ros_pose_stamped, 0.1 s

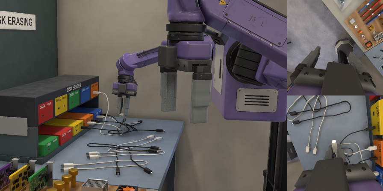R 467 -372 967, 5 27 -96, 99 -17 1, 16. L 257 522 1160, 0 0 -100, 48 -88 0, 94. Base. Camera 288 1199 1292, 6 -99 -16, -100 -6 2
right_pose: {position: {x: 0.4674, y: -0.3720, z: 0.9672}, orientation: {x: -0.758, y: -0.638, z: -0.107, w: 0.086}}
right_gripper: {position: 0.0158}
left_pose: {position: {x: 0.2572, y: 0.5217, z: 1.1605}, orientation: {x: 0.968, y: 0.249, z: 0.000, w: 0.001}}
left_gripper: {position: 0.0940}
base: {forward: 0.0000, left: 0.0000, turn_left: 0.000}

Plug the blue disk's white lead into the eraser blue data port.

right_pose: {position: {x: 0.4930, y: -0.3867, z: 0.9871}, orientation: {x: -0.860, y: -0.492, z: -0.117, w: 0.069}}
right_gripper: {position: 0.0000}
left_pose: {position: {x: 0.2573, y: 0.5216, z: 1.1606}, orientation: {x: 0.968, y: 0.249, z: 0.000, w: 0.001}}
